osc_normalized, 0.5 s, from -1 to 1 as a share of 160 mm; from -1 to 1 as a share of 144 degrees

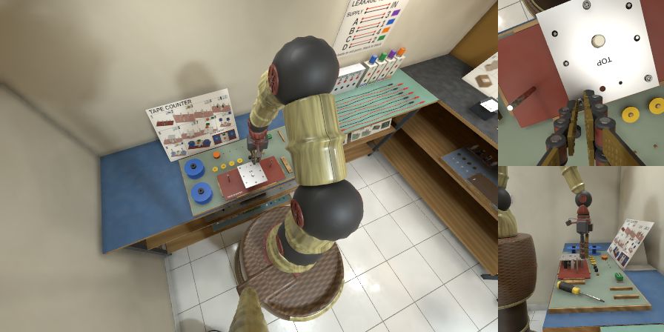R 461 -109 901, 0 0 -100, 39 92 0, 8. Camera 35 159 1728, 43 -23 -87, -47 -88 0

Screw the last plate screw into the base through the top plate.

[-0.039, -0.018, -0.001, 0.001, -0.001, -0.447, 0.92]
